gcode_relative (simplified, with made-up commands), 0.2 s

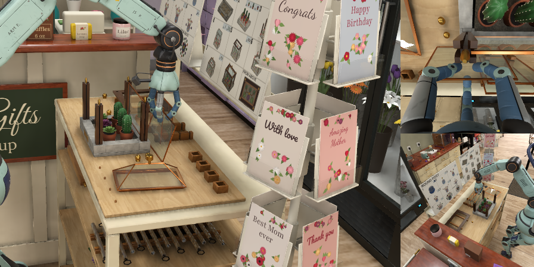R 525 5 976, -3 -1 -100, 50 87 -2, 24, tips 0 -20 146, 17 10 146, -18 10 146. Base. Camera 3 -1603 1617, 35 86 -38, 93 -35 7

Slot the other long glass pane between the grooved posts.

G91 G1 X-8.5 Y-0.5 Z2.1 A0.5 B3.0 C0.0 S23.9
